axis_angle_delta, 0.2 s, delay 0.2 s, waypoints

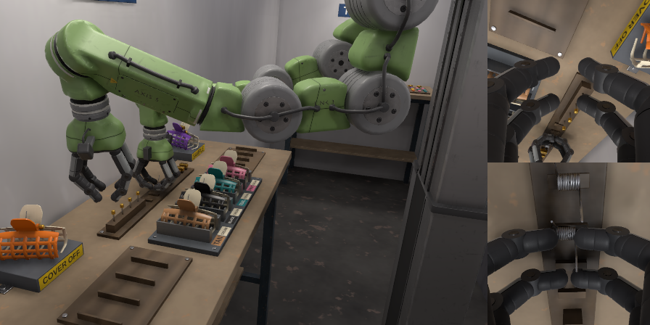R 603 -16 869, 0 0 -100, -100 1 0, 11, tips 18 -15 130, 18 12 130, -18 9 128, -18 -9 128. L 529 317 1021, 1 -18 -98, 93 35 -6, 15, tips 19 15 146, 18 -16 147, -18 -16 147, -18 16 147. Base. Camera 127 899 1333, 23 -91 -35, -96 -26 4

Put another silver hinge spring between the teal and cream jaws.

right position: -0.1 0.0 0.8; rotation: 0.20 -0.11 0.97 0.5; gripper: 0.0; thumb: 0.0 0.5 -0.1; index: 0.0 -0.6 -0.2; middle: 0.0 -0.4 -0.1; ring: 0.0 0.3 -0.1
left position: 0.0 0.0 0.0; gripper: 1.4; thumb: 0.0 0.1 0.0; index: 0.0 0.0 0.0; middle: 0.0 -0.1 0.0; ring: 0.0 -0.1 0.0
base: 0.1 0.0 0.0
